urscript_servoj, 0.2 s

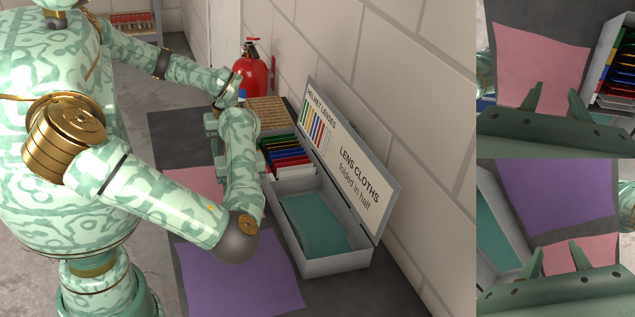R joints 57 22 -73 109 102 -128 38, 372 -57 106, 2 -1 -100, -100 7 -2, 50. L joints 51 34 -64 114 104 -128 21, 382 137 106, 0 0 -100, 100 -6 0, 50. Torso joints 414. Base. Camera 154 -893 861, 20 78 -59, 97 -24 0
servoj([0.9894, 0.3755, -1.2699, 1.9071, 1.7823, -2.2330, 0.6705]) # right
rq_move(139) # right
servoj([0.8907, 0.5886, -1.1137, 1.9883, 1.8065, -2.2377, 0.3641]) # left
rq_move(139) # left
set_torso([0.414])
set_base([0.000, 0.000, 0.0000])

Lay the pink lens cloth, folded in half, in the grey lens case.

servoj([0.9850, 0.3168, -1.3125, 1.9085, 1.7661, -2.2347, 0.7392]) # right
servoj([0.8423, 0.6742, -1.0972, 2.0608, 1.7905, -2.2093, 0.3355]) # left
